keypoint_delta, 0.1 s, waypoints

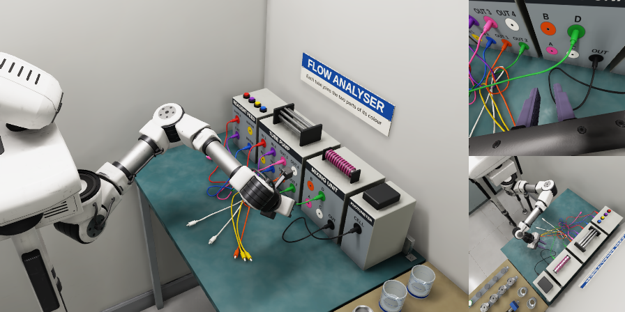R 138 900 1001, 37 72 58, 84 0 -54, 23. Base. Camera 1028, 0 58 81, 100 0 0

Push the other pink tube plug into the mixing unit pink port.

R480501574450503505460503527 B501500500
